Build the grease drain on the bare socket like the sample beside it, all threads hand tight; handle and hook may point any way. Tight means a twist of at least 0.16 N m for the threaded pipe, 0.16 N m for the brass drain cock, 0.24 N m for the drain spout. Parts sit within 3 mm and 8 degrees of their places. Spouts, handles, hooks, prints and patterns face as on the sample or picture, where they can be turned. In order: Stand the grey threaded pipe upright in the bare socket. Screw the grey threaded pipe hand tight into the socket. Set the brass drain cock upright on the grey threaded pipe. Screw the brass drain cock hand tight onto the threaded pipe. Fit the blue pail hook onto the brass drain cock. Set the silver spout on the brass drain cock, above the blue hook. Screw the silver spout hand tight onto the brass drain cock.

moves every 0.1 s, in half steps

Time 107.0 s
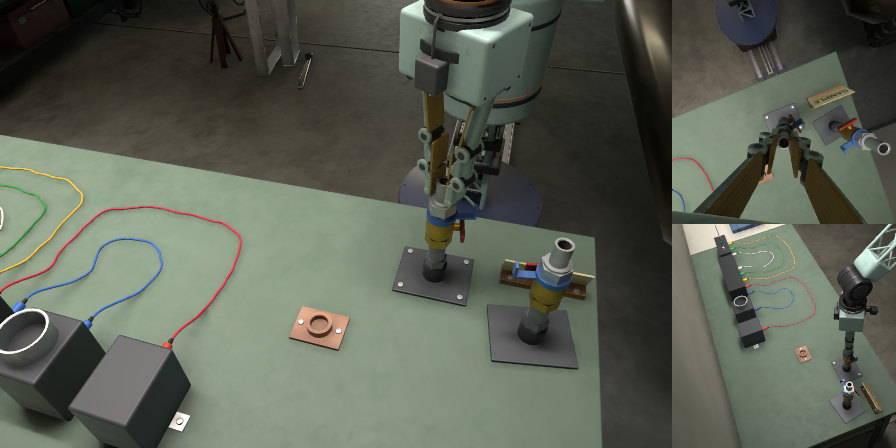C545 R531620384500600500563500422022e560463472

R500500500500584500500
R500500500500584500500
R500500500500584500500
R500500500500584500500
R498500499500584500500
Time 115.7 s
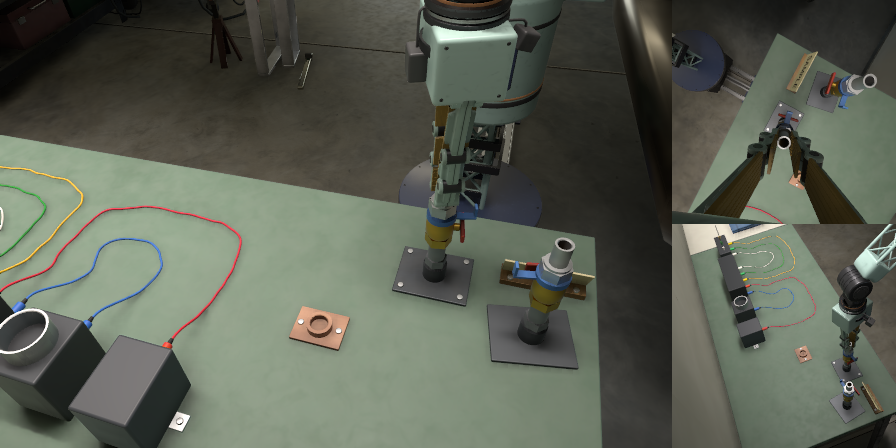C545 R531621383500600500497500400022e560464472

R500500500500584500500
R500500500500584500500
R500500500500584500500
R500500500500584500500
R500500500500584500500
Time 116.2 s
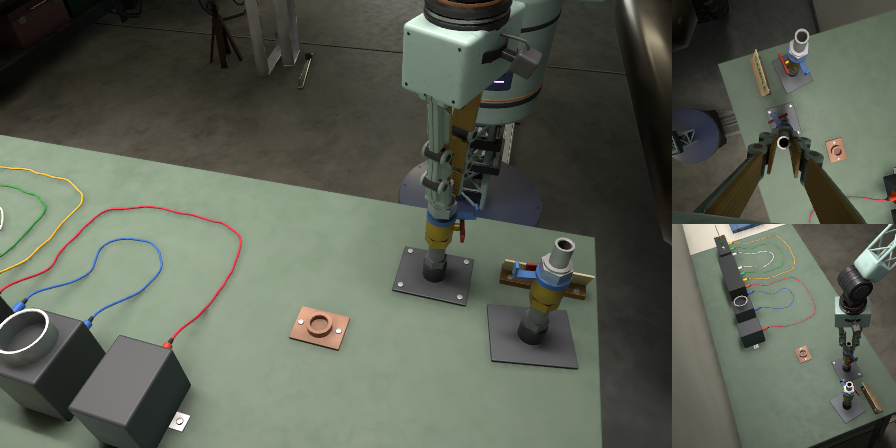C545 R531621383500600500428500431022e561464472

R500500500500586500500
R500500500500584500500
R500500500500584500500
R500500500500584500500
R500500500500576500510
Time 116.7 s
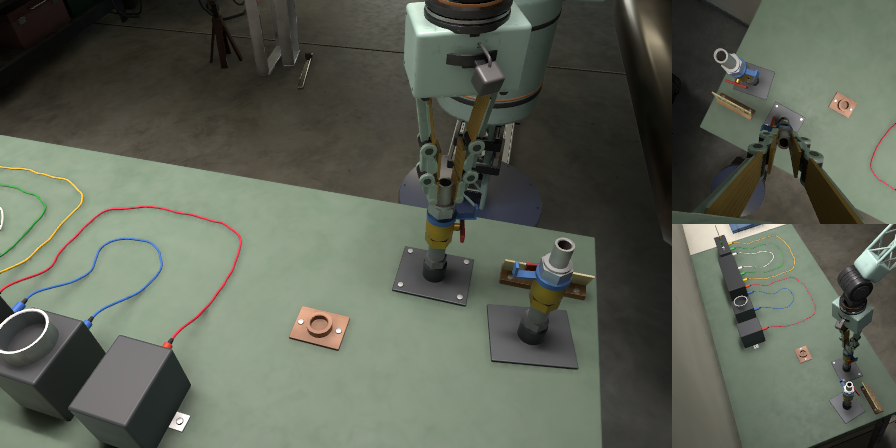C545 R531621383500600500400500501022e561464472

R500500500500546500500
R500500500500516500500
hold
hold
hold
R500500500500466500500
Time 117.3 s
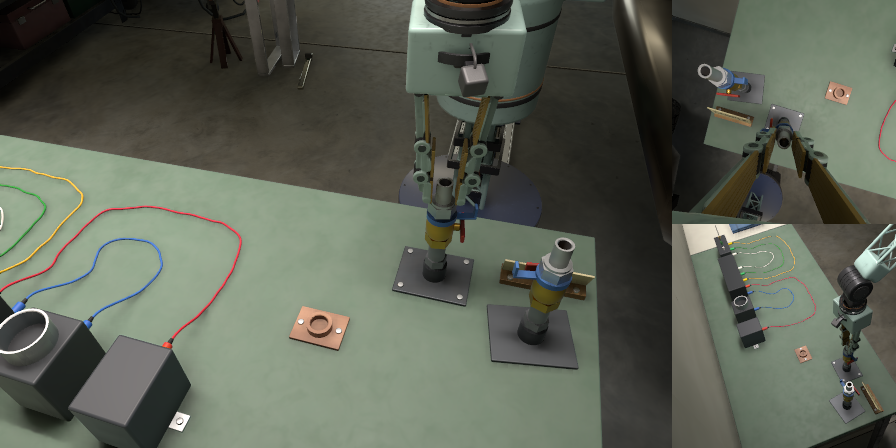C545 R531621383500600500401500513032e561464472

R500500500500432500500
R500500500500418500500
R500500500500418500500
R500500500500418500500
R500500500500418500500
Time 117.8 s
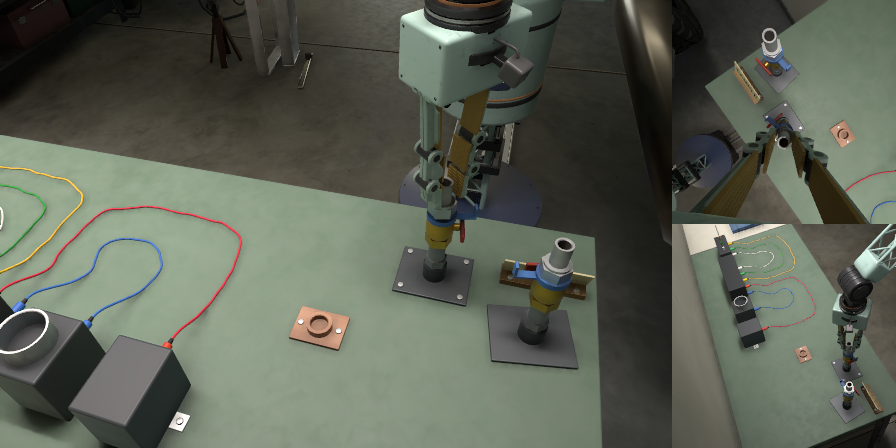C545 R531621383500600500419500442032e561464472

R500500500500418500500
R500500500500418500500
R500500500500418500500
R500500500500418500500
R500500500500418500500
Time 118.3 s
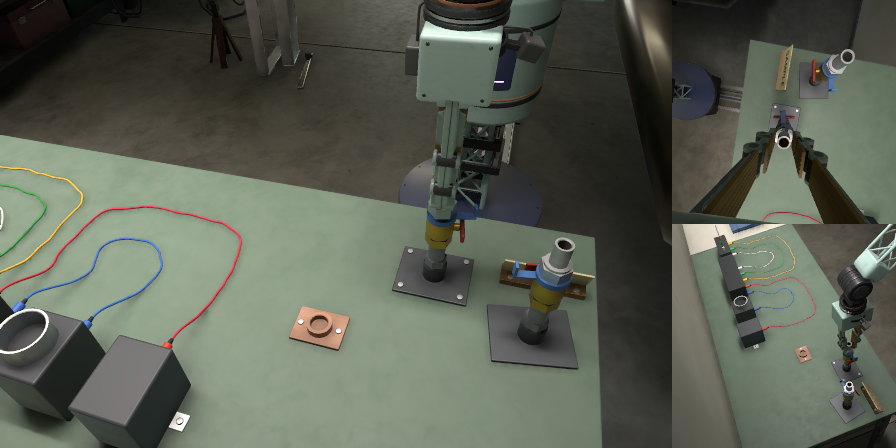C545 R531621383500600500481500402032e560464472

R500500500500420500500
R500500500500420500500
R500500500500418500500
R500500500500418500500
R500500500500418500500
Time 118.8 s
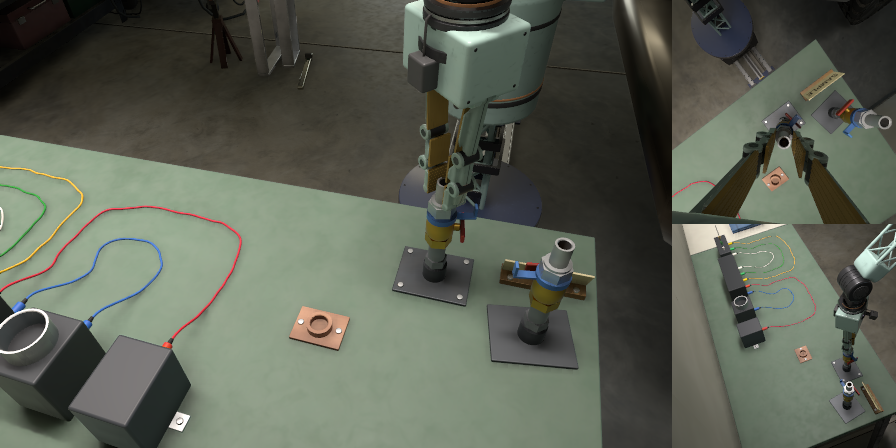C545 R531621383500600500553500416032e560464472

R500500500500418500500
R499500502500418500500
R499500502500418500500
R500500500499418502500
R501500498499418502500
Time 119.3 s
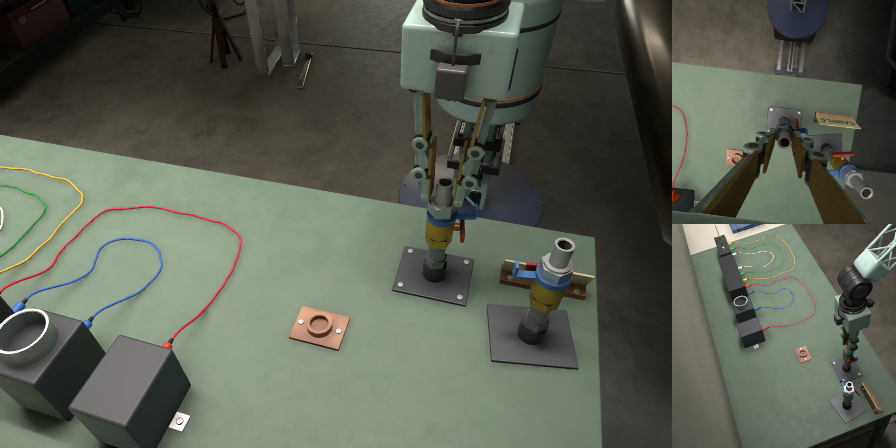C545 R531621384500600500597500476032e560464472

R502500501502418501500
R500500500502420501500
R500500500500420500500
R500500500500418500500
R500500500500418500500
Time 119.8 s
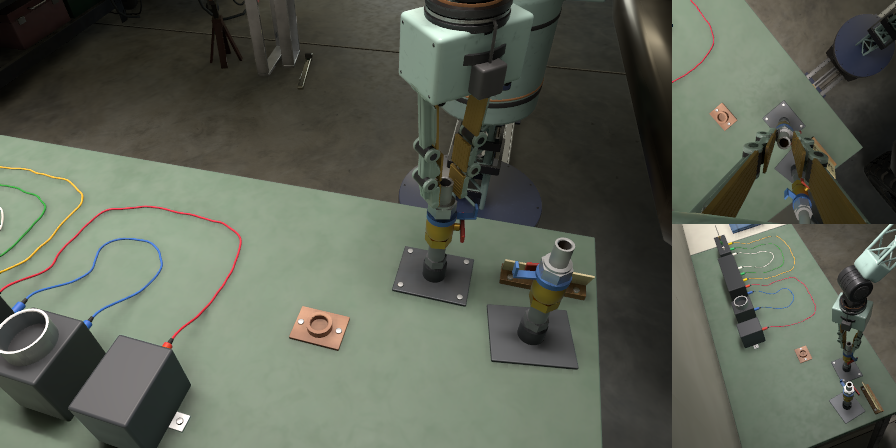C545 R531621384500600500587500549032e561464472

R500500500500418500500
R500500500500418500500
R500500500500420500500
R500500500500418500500
R500500500500418500500
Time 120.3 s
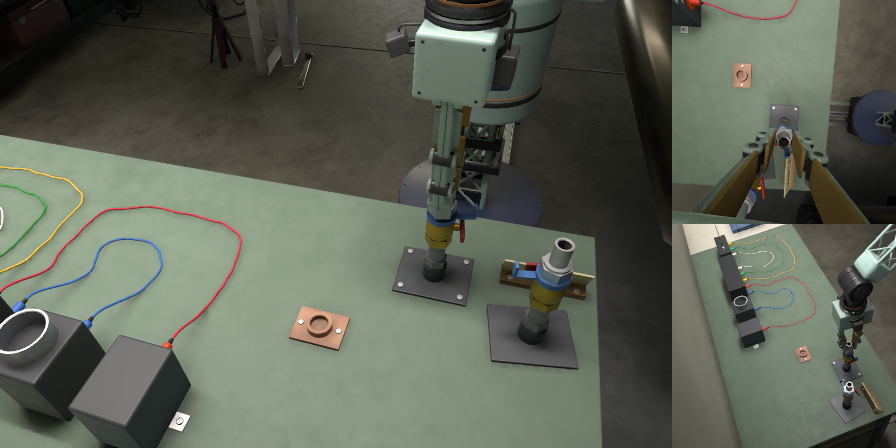C545 R531621384500600500530500595032e561464472

R500500500500418500500
R500500500500418500500
R500500500500418500500
R500500500500420500500
R500500500500420500468
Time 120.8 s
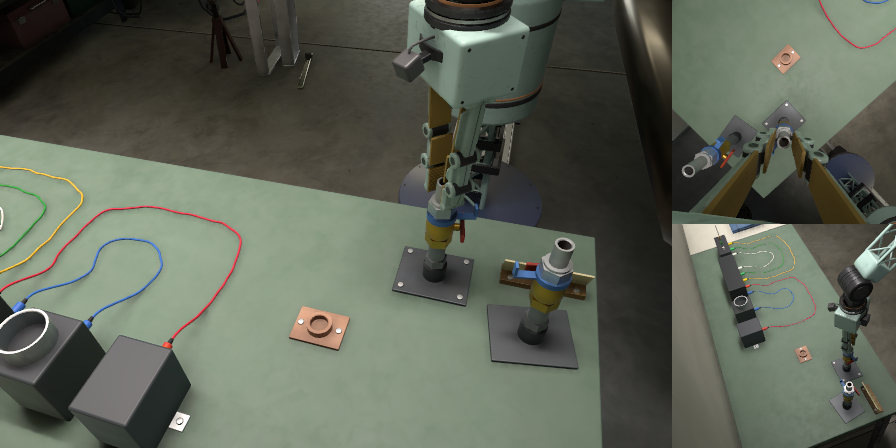C545 R531621384500600500456500590032e561464472

R500500500500436500500
R500500500500466500500
R500500500500492500500
R500500500500510500500
R500500500500534500500
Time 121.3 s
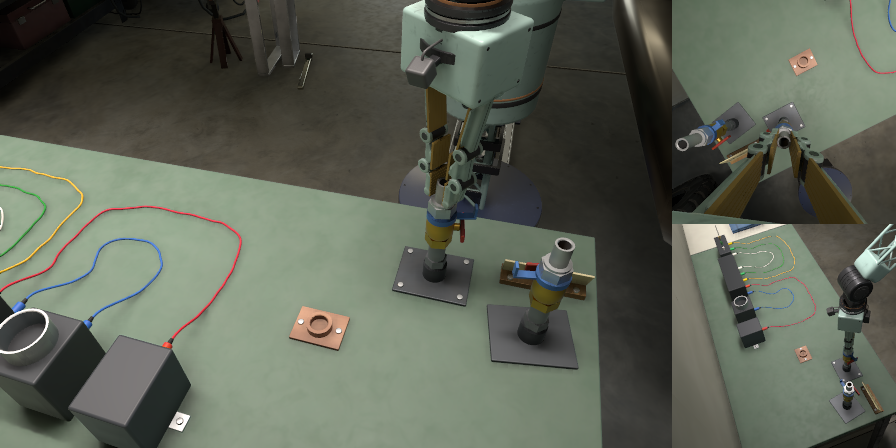C545 R531621384500600500442500581022e561463472

R500500500500564500500
R500500500500580500500
R500500500500584500500
R500500500500584500500
R500500500500584500500
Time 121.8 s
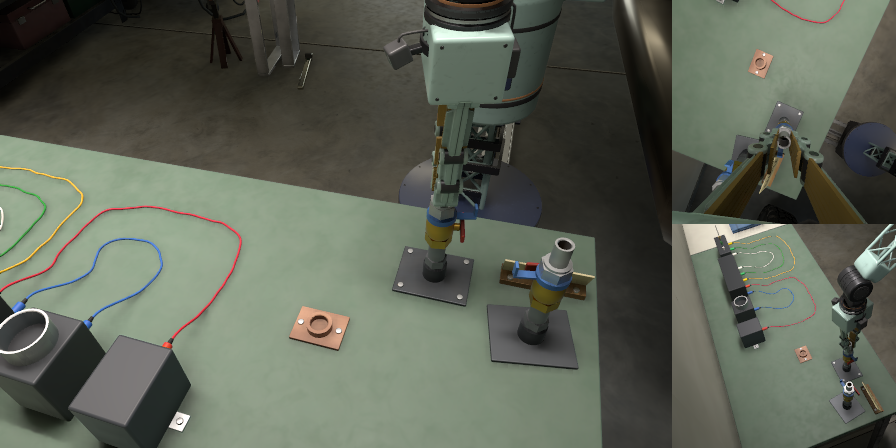C545 R531621383500600500511500599022e561464472

R500500500500586500500
R500500500500586500500
R500500500500584500500
R499500502500584500500
R499500502500584500500
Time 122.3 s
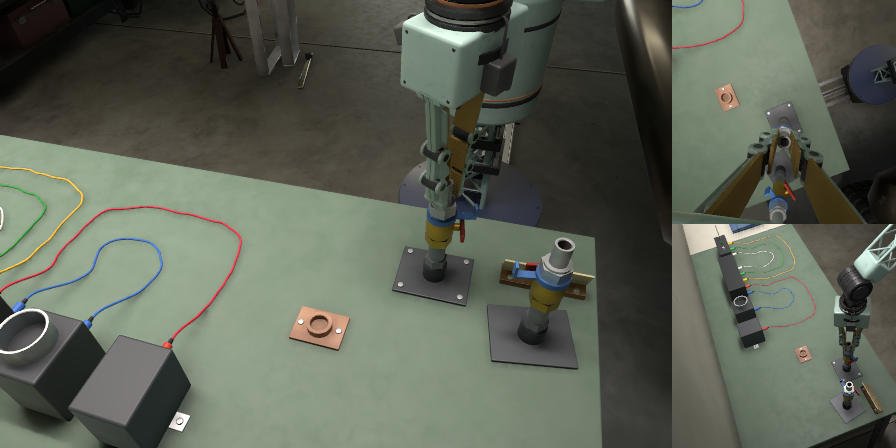C545 R531621383500600500578500562022e561464472

R500500500500584500500
R500500500500584500500
R500500500500584500500
R499500502500586500500
R500500500500584500500
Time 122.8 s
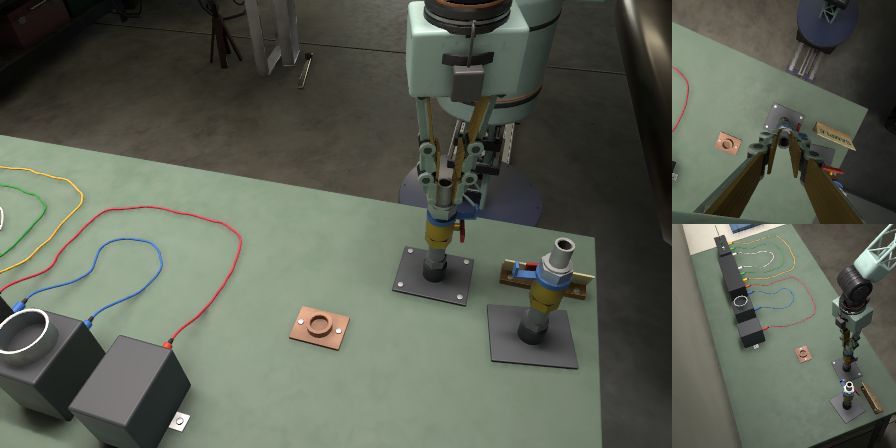C545 R531621383500600500599500489022e560464472

R500500500500584500500
R500500500500584500500
R500500500500586500500
R500500500500586500500
R500500500500584500500
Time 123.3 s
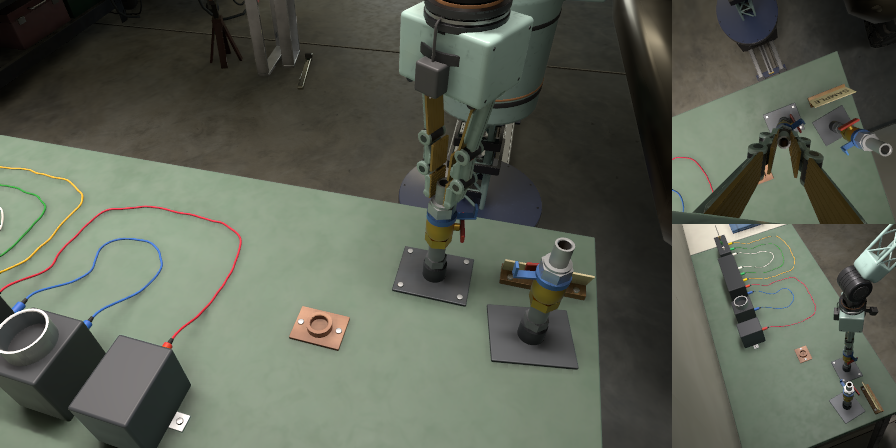C545 R531621383500600500563500422022e560464472

R502500501500584500500
R500500500500584500500
R500500500500584500500
R500500500500584500500
R500500500500586500500
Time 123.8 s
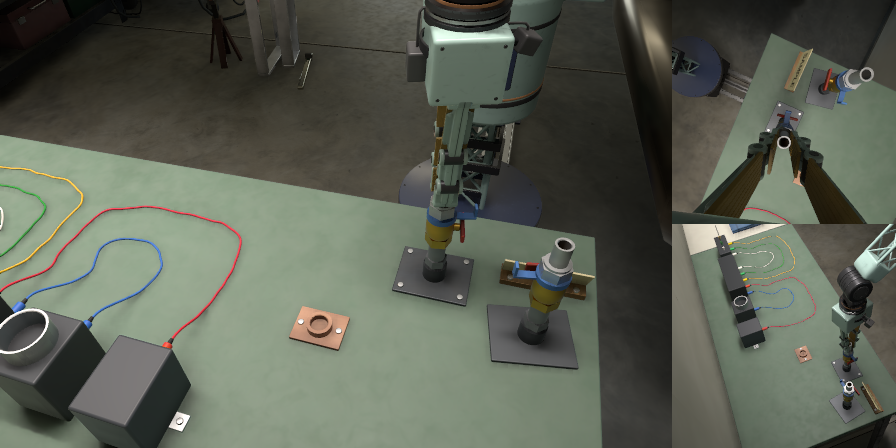C545 R531621383500600500490500400022e561464472

R500500500500586500500
R500500500500586500500
R500500500500584500500
R500500500500584500500
R500500500500584500500
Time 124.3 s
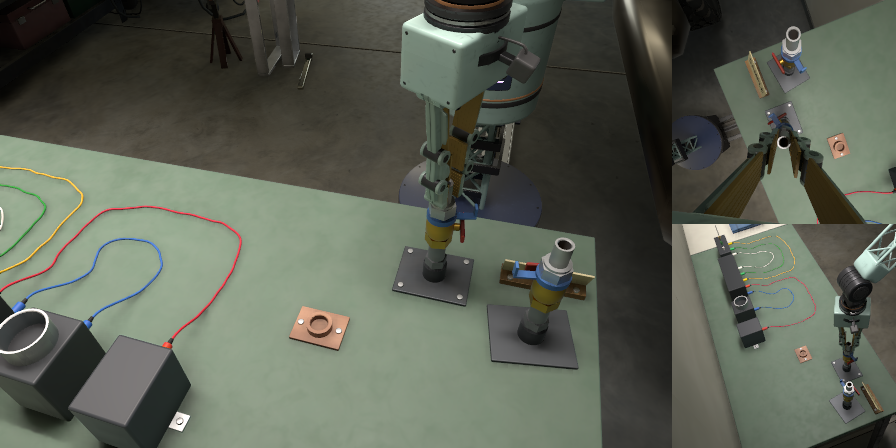C545 R531621384500600500423500437022e561464472

R500500500500584500500
R500500500500584500500
R500500500500586500500
R500500500500584500527
R500500500500562500500
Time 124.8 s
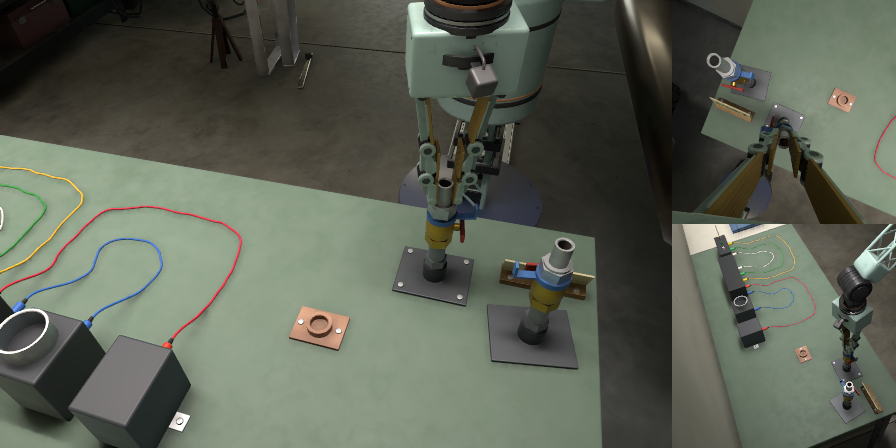C545 R531621384500600500400500508023e560464472

R500500500500528500500
hold
R500500500500500500500
hold
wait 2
R500502500500466500500
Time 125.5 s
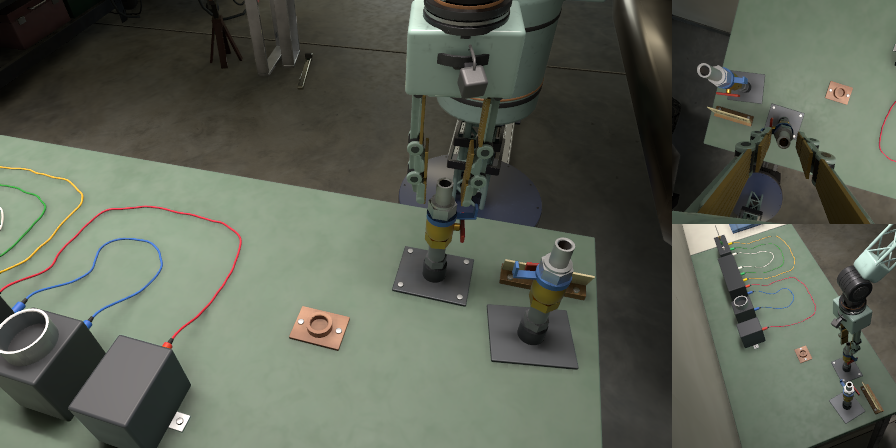C545 R531621384500600500401500514049e560464472

R500502500500432500500
R500504500500416500500
R500502500500416500500
R500502500500416500500
R500502500500416500500
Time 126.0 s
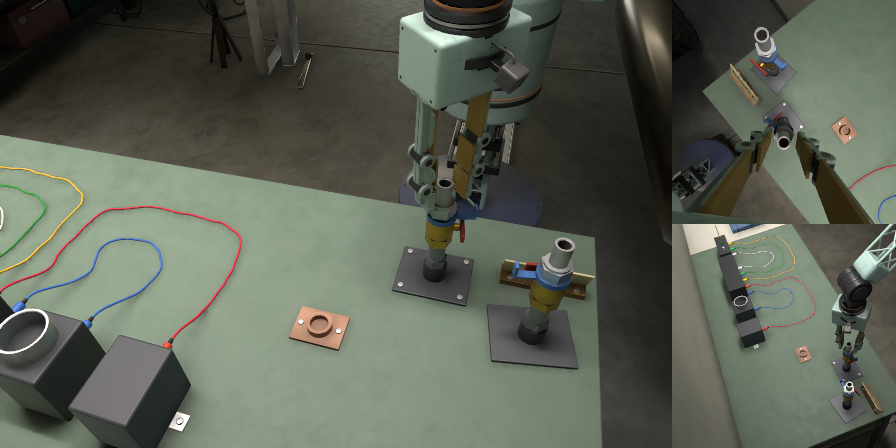C545 R531622383500600500415500447049e560464472

R500504500500416500500
R500504500500416500500
R500502500500416500500
R500502500500416500500
R500502500500416500500
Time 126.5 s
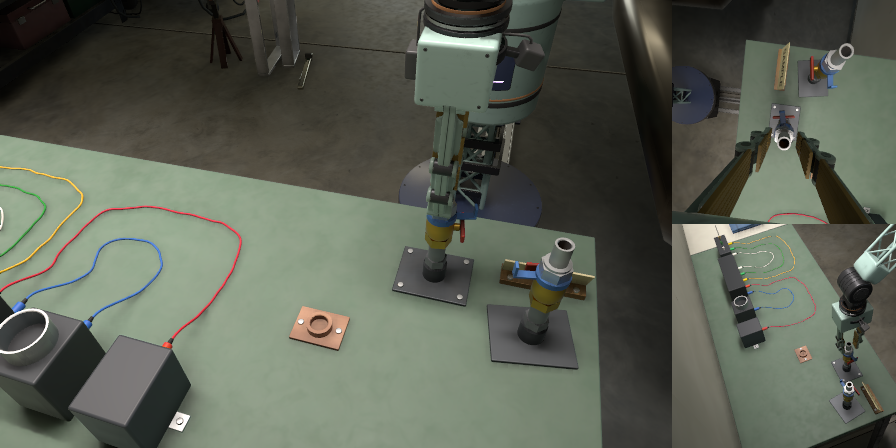C545 R531622384500600500477500403049e560464471

R500502500500418500500
R500502500500418500500
R500502500500416500500
R500502500500416500500
R500502500500416500500
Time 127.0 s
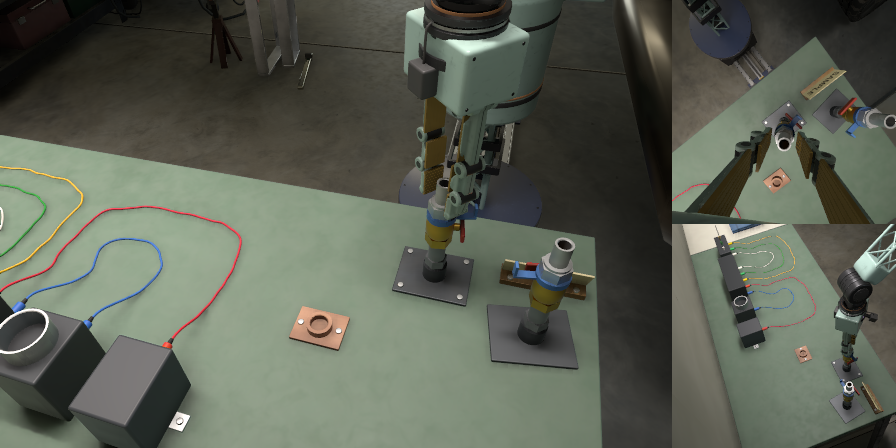C545 R531623384500600500552500414049e560465471

R500504500500416500500
R500504500500418500500
R500502500500418500500
R500502500500416500500
R500502500500416500500
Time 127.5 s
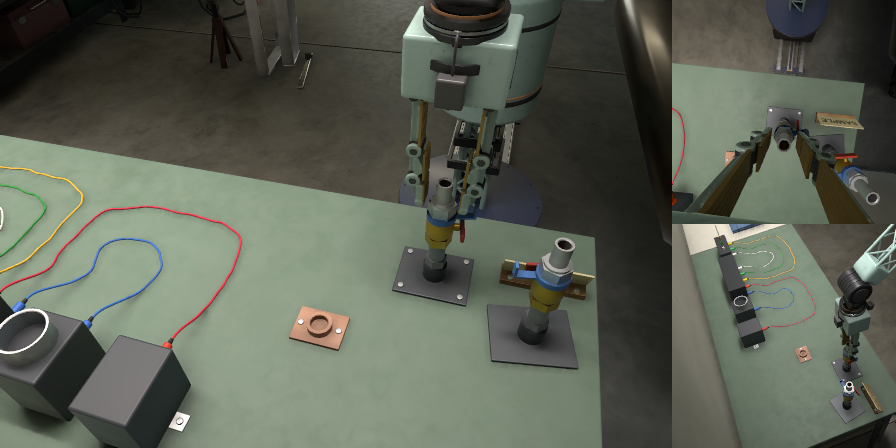C545 R531624384500600500597500475049e560465471

R500502500500418500500
R500502500500416500500
R500504500500416500500
R500504500500416500500
R500502500500416500500
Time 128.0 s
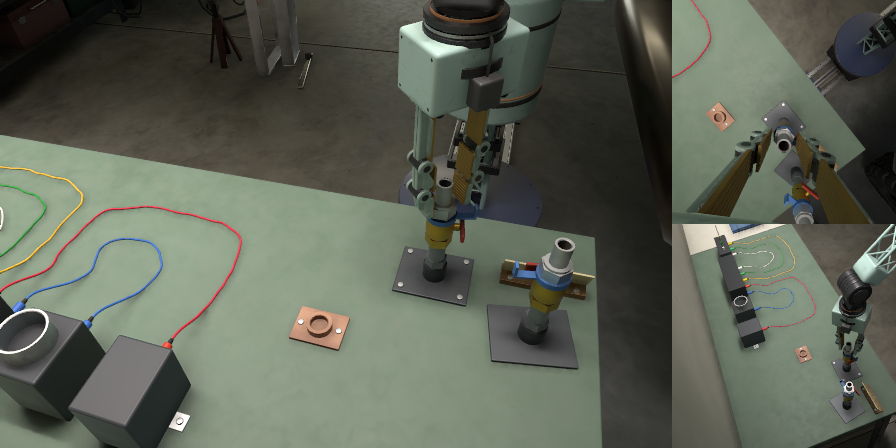C545 R531625384500600500587500549049e560465470

R500502500500416500500
R500502500500418500500
R500502500500418500500
R500502500500416500500
R500502500500416500500
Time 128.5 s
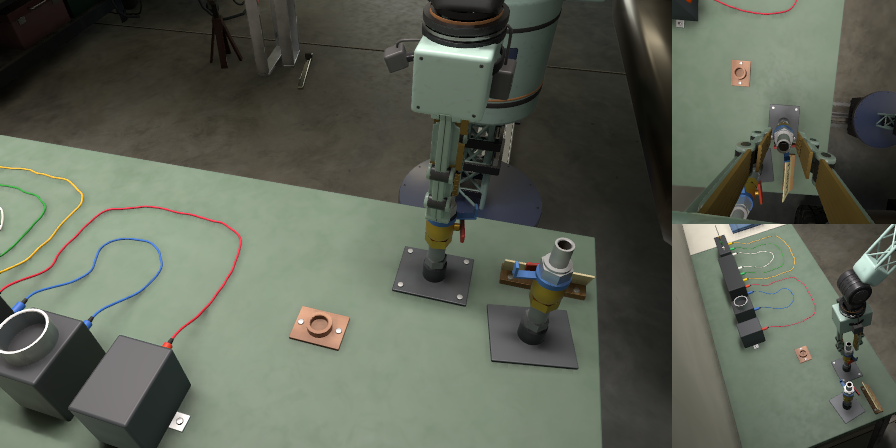C545 R531625384500600500528500596049e560466470

R500504500500416500500
R500502500500418500500
R500502500500416500500
R500502500500416500500
R500504500500416500500
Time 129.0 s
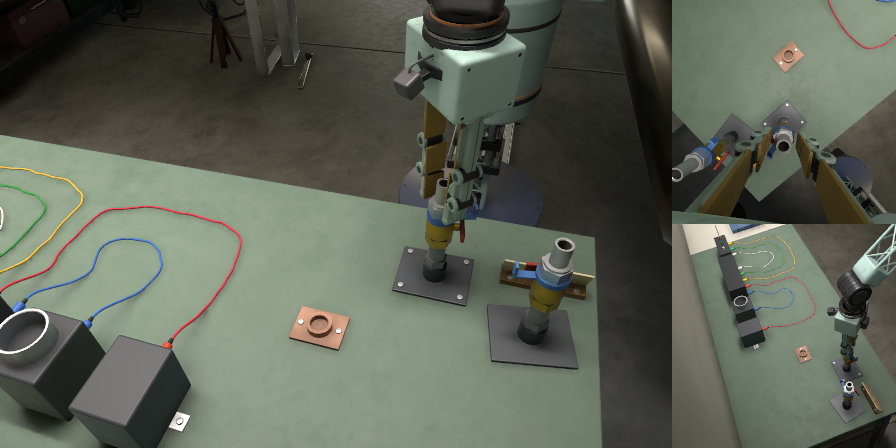C545 R531626384500600500453500588049e560466470

R500502500500438500500
R500500500500472500500
R500500500
R500500500498502499460
R500500500500502500460
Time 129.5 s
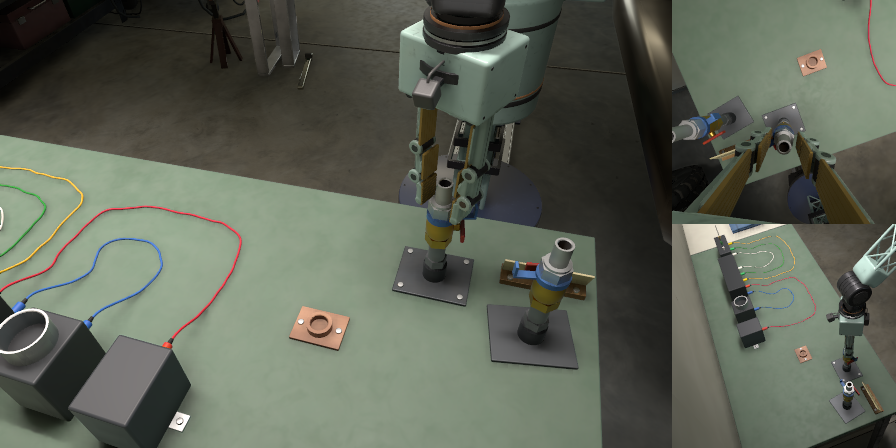C545 R531626383500600500430500571049e560466470

R500500500500500500460
R501502498500500500460
R500502500500500500490
R500502500500500500490
R500502500500500500490
